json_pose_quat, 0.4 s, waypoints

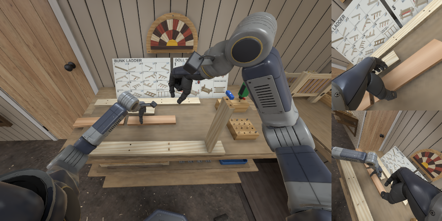R 440 37 1169, 0 16 -99, 68 73 12, 8, tips 15 31 125, 15 64 125, 6 43 74, -10 40 66, -21 39 59. L 586 243 885, -1 0 -100, -99 -16 1, 77, tips 15 -1 124, 21 -93 125, 4 -93 125, -12 -94 121, -27 -91 108. Base. Head 10 44. Camera 116 15 1417, 71 13 -69, 18 -98 0
{"right": {"position": [0.440, 0.037, 1.169], "rotation": [0.028, -0.362, -0.929, -0.073], "gripper": 0.008, "thumb": [0.015, 0.031, 0.125], "index": [0.015, 0.064, 0.125], "middle": [0.006, 0.043, 0.074], "ring": [-0.010, 0.040, 0.066], "little": [-0.021, 0.039, 0.059]}, "left": {"position": [0.586, 0.243, 0.885], "rotation": [0.002, 0.760, -0.650, -0.003], "gripper": 0.077, "thumb": [0.015, -0.001, 0.124], "index": [0.021, -0.093, 0.125], "middle": [0.004, -0.093, 0.125], "ring": [-0.012, -0.094, 0.121], "little": [-0.027, -0.091, 0.108]}, "base": [0.000, 0.000, 0.000], "head": [0.181, 0.763]}

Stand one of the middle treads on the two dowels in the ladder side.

{"right": {"position": [0.444, 0.068, 1.253], "rotation": [0.000, -0.405, -0.914, 0.002], "thumb": [0.015, 0.030, 0.124], "little": [-0.021, 0.039, 0.060]}, "left": {"position": [0.587, 0.242, 0.880], "rotation": [0.000, 0.761, -0.649, 0.000], "thumb": [0.015, 0.000, 0.124], "ring": [-0.012, -0.093, 0.121], "little": [-0.027, -0.095, 0.107]}}
